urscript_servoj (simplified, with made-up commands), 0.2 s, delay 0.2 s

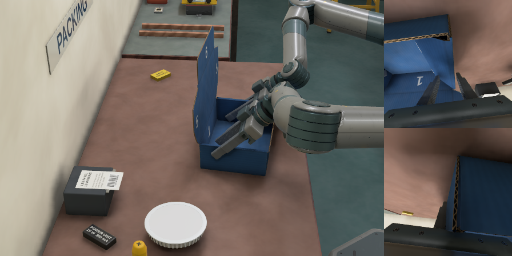R joints 95 29 -108 124 -144 84 -75, 657 -91 24, 75 1 -66, 0 100 0, 9. L joints 111 39 -117 126 50 -68 101, 654 163 69, 67 -5 -74, 0 100 -6, 52. Torso joints 528. Base. Camera 438 1560 1041, 17 -82 -54, -98 -21 0
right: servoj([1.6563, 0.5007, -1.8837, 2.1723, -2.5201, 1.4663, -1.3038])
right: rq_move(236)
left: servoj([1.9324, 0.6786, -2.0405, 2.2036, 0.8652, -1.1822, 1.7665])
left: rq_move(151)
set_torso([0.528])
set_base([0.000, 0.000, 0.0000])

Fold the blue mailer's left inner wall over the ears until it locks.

right: servoj([1.6552, 0.5009, -1.8849, 2.1752, -2.5265, 1.4708, -1.2975])
right: rq_move(255)
left: servoj([1.9395, 0.7285, -2.0024, 2.1921, 0.9335, -1.1154, 1.7291])
left: rq_move(158)
set_base([0.000, 0.000, 0.0001])
